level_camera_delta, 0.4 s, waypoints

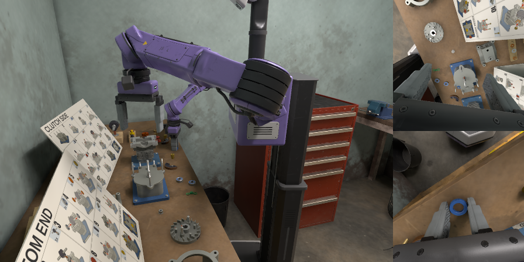R -120 522 1189, 0 100 0, -13 0 -99, 34. L -154 215 638, 0 100 0, -98 0 20, 94. Base. Camera 534, 0 34 94, 100 1 0

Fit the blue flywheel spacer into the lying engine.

R500489500500500500466 L499500500500500500500 B500500500
